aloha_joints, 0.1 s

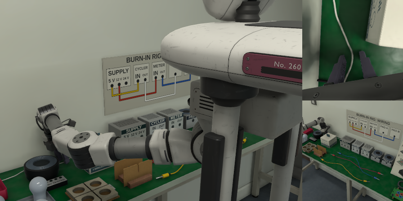R joints -37 78 78 53 94 85 61, 917 66 18, 7 -24 -97, -97 -24 -1, 30. Torso joints 616. Base. Camera -193 637 637, 69 -67 -29, -70 -72 0
[-0.638, 1.361, 1.356, 0.932, 1.648, 1.477, 1.068, 0.27, 0.616, 0.000, 0.000, 0.000]

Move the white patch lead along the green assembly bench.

[-0.636, 1.356, 1.359, 0.929, 1.650, 1.472, 1.071, 0.27, 0.616, 0.000, 0.000, 0.000]
